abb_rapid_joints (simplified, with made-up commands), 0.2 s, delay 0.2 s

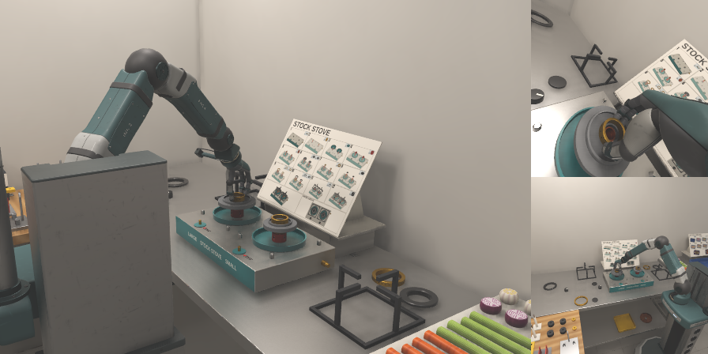R joints 65 36 97 10 4, 345 -564 152, 4 1 -100, 38 -93 1, 43, tips 15 17 124, 24 74 126, 7 74 125. Torso joints 684. Base. Camera -1035 274 695, 79 -54 -29, -56 -83 1
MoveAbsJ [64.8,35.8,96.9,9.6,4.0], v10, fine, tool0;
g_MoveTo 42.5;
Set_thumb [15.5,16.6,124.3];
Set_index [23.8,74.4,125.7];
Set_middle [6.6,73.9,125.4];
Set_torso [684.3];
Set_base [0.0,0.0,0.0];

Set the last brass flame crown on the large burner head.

MoveAbsJ [64.8,35.8,96.9,9.5,4.0], v10, fine, tool0;
g_MoveTo 47.0;
Set_thumb [15.6,13.2,124.4];
Set_index [23.7,77.6,125.7];
Set_middle [6.6,77.1,125.4];
Set_base [-0.2,0.0,0.0];
